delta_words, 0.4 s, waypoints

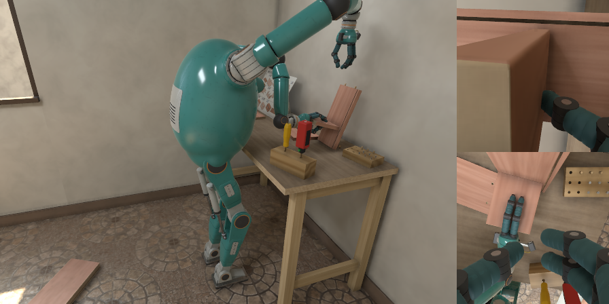R 503 153 1299, -1 100 4, 55 4 -83, 14, tips 0 -17 146, 12 15 147, -12 15 146. L 475 441 1344, 95 13 28, -13 99 -2, 11, tips 0 13 144, 12 -15 146, -12 -15 146. Base. Camera 1325, 0 41 91, 100 -1 0

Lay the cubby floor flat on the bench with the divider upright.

R down 2 away 1 tipaway 0 open 1t500500500i500500500m500500500 L left 22 up 32 away 2 tipnear 5 ccw 9 tipleft 11 close 11t500462473i500537477m500538474 B500500500
